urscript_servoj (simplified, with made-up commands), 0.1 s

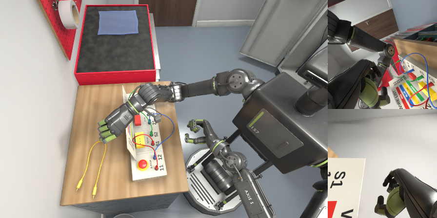R joints 34 39 -2 112 33 -68 -36, 588 -366 244, 67 -43 -61, 70 65 30, 15, tips 17 25 106, 17 68 108, 6 43 74, -10 40 66, -21 39 59. L joints 80 15 -90 123 33 -25 -31, 313 -215 208, 61 -73 -31, 77 63 1, 15, tips 17 -26 106, 17 -68 108, 6 -44 74, -10 -40 66, -21 -39 59. Torso joints 469. Base. Camera 607 -16 901, -34 -40 -85, -82 58 6
right: servoj([0.5922, 0.6835, -0.0296, 1.9623, 0.5832, -1.1940, -0.6337])
right: rq_move(214)
right: set_thumb([0.017, 0.025, 0.106])
right: set_index([0.017, 0.068, 0.108])
right: set_middle([0.006, 0.043, 0.074])
right: set_ring([-0.010, 0.040, 0.066])
right: set_little([-0.021, 0.039, 0.059])
left: servoj([1.3992, 0.2556, -1.5766, 2.1415, 0.5825, -0.4446, -0.5372])
left: rq_move(214)
left: set_thumb([0.017, -0.026, 0.106])
left: set_index([0.017, -0.068, 0.108])
left: set_middle([0.006, -0.044, 0.074])
left: set_ring([-0.010, -0.040, 0.066])
left: set_little([-0.021, -0.039, 0.059])
set_torso([0.469])
set_base([0.000, 0.000, 0.0000])

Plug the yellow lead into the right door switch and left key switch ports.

right: servoj([0.5845, 0.6893, -0.0204, 1.9592, 0.5915, -1.1873, -0.6382])
right: set_middle([0.006, 0.044, 0.074])
left: servoj([1.4025, 0.2418, -1.5793, 2.1310, 0.5862, -0.4428, -0.5379])
left: set_index([0.017, -0.069, 0.108])
left: set_middle([0.006, -0.044, 0.075])
left: set_little([-0.022, -0.039, 0.059])
set_base([0.012, 0.054, 0.0034])
